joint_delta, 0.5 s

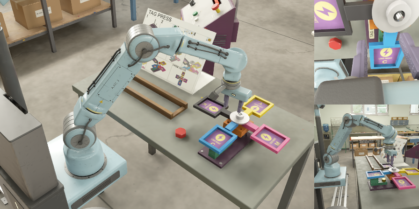R joints 33 31 -4 82 -20 79 -68, 510 -327 161, 0 0 -100, 14 -99 0, 44. Torso joints 453. Base. Camera -394 -836 952, 56 55 -62, 70 -72 0

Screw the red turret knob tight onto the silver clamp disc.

R505370547768532333411517 B500500500
